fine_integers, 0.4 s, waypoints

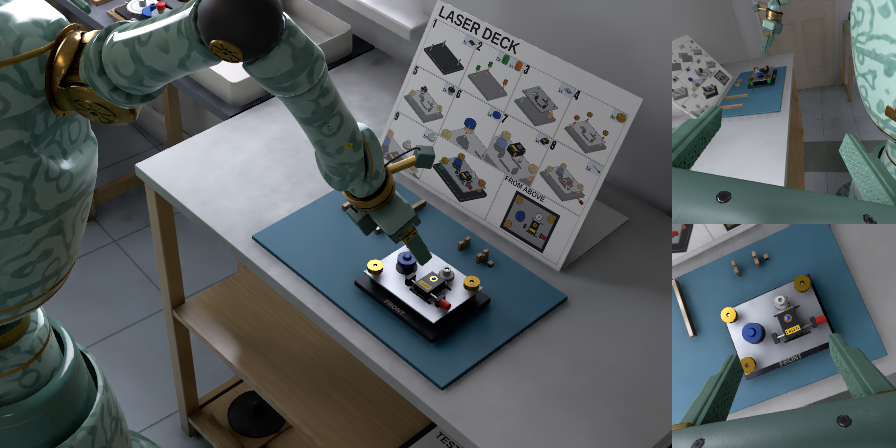R 171 -626 163, 35 -29 -89, -64 -77 0, 80. L 392 42 256, -40 -89 -22, -80 45 -39, 110. Base. Camera -965 -903 1195, 72 24 -65, 32 -95 0
17143,-62569,16268,27317,-9918,6675,8010,39171,4236,25572,7010,-18022,10934,11000,0,0,0

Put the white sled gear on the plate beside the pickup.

done
